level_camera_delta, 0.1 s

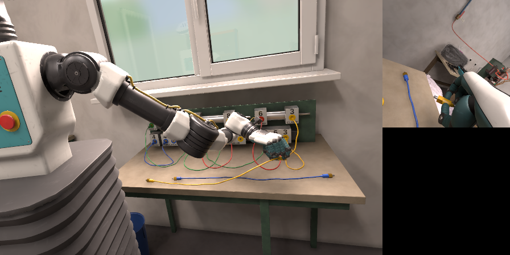R 273 391 720, 28 89 -37, 57 -46 -68, 1, tips 17 34 107, 18 55 110, 6 45 62, -10 43 56, -22 42 51. Base. Camera 478, -4 29 96, 99 14 0

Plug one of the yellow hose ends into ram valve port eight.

R500500500500500500499t502513493i504482488m500500500r500500500l501499500 B498469508
